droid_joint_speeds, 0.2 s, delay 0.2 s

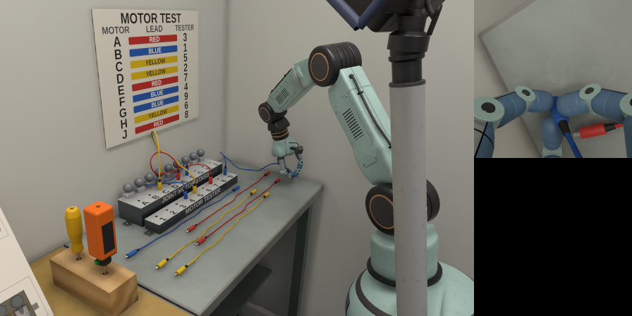R joints 31 25 94 -13 60 -56, 361 -306 38, -29 -18 -94, 79 51 -34, 7, tips 0 -9 143, 12 6 133, -12 6 133. Torso joints 136. Base. Camera -106 853 587, 48 -79 -37, -85 -53 3

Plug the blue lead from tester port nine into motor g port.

[-0.06, -0.10, -0.21, 0.33, 0.21, 0.08, 1.00, 0.000, 0.000, 0.000, 0.000, 0.000, 0.000, 0.000, 0.000, 0.000, 0.000, 0.000, 0.000, 0.00]
